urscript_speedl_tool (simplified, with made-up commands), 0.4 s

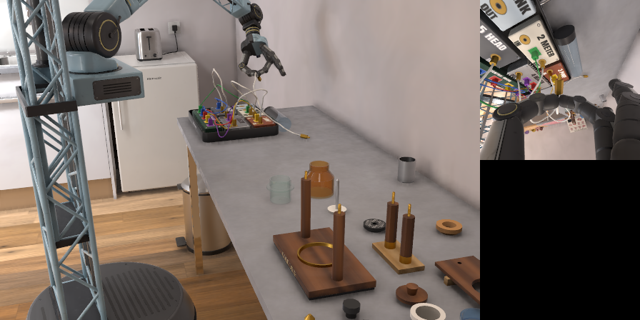R 61 396 2157, 8 79 -60, 97 -21 -15, 0, tips 0 -13 159, 30 97 175, 0 6 162, -30 97 175. Base. Camera 599, -1 33 94, 100 3 0

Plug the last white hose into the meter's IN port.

speedl(in_tool([0.100, -0.158, 0.080, -0.19, -0.14, -0.15]), a=5)
rq_move(255)
set_thumb([0.000, 0.000, 0.000])
set_index([0.000, 0.000, 0.000])
set_middle([0.000, 0.000, 0.000])
set_ring([0.000, 0.000, 0.000])
set_base([0.000, 0.000, 0.000])
